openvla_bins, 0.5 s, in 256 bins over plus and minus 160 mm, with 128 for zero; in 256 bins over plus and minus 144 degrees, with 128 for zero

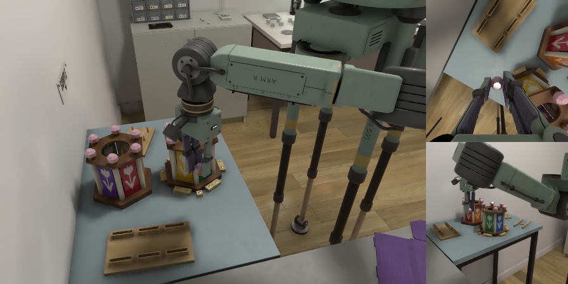R -29 53 713, 1 81 59, -75 -39 54, 23. Base. Camera 617, -1 -81 -59

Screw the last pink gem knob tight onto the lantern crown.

117 65 161 128 98 106 0 128 128 128
